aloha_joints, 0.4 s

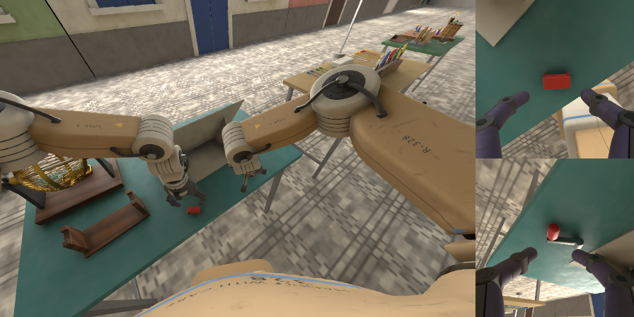R joints 96 -6 -120 87 -74 -22 120, 467 -122 82, 47 -21 -85, 42 91 0, 42, tips 0 -30 146, 0 29 147. L joints 96 8 -112 96 -68 2 -100, 361 117 73, -1 0 -100, -14 -99 0, 63, tips 0 40 146, 0 -39 147. Torso joints 507. Base. Camera 99 -11 594, 64 -10 -76, -16 -99 0
[1.668, 0.147, -1.956, 1.679, -1.194, 0.039, -1.753, 0.50, 0.000, 0.040, 0.146, 0.000, -0.039, 0.147, 1.671, -0.098, -2.099, 1.512, -1.296, -0.378, 2.088, 0.33, 0.000, -0.030, 0.146, 0.000, 0.029, 0.147, 0.507, 0.000, 0.000, 0.000]

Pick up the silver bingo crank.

[1.669, 0.148, -1.956, 1.680, -1.194, 0.039, -1.754, 0.50, 0.000, 0.041, 0.145, 0.000, -0.039, 0.147, 1.575, -0.215, -2.173, 1.316, -1.312, -0.388, 2.167, 0.33, 0.000, -0.030, 0.146, 0.000, 0.029, 0.146, 0.507, 0.000, 0.000, 0.001]
